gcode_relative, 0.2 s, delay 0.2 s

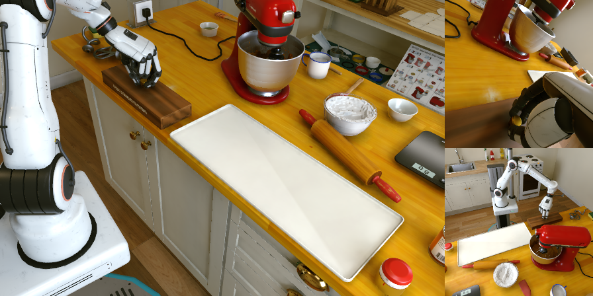R 478 395 982, 1 -3 -100, 76 -65 3, 13, tips 22 50 176, 35 85 178, 8 83 177, -15 61 80, -31 60 72. Base. Camera 39 -600 1649, 47 58 -67, 81 -58 6

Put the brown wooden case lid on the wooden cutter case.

G91 G1 X0.0 Y0.0 Z-2.0 A0.0 B0.0 C0.0 S10.8
M100 (thumb) -4.4 -34.7 14.0
M100 (index) 4.8 20.5 7.9
M100 (middle) 0.3 13.7 6.0
